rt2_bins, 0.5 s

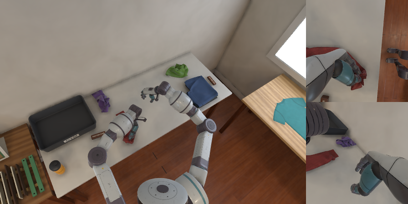R 870 -381 169, 0 0 -100, 90 43 0, 50, tips 21 23 153, 29 94 155, 6 93 154. L 687 -106 50, -49 70 -52, -30 42 86, 0, tips 22 -46 154, 30 -66 155, 7 -61 155. Base. Camera 142 183 1546, 41 -36 -84, -55 -83 8

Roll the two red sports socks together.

0 128 128 128 128 128 128 148 128 128 128 128 128 128 128 128 128 134 120 123 94 105 130 255 128 128 128 128 128 128 128 128 128 128 128 128
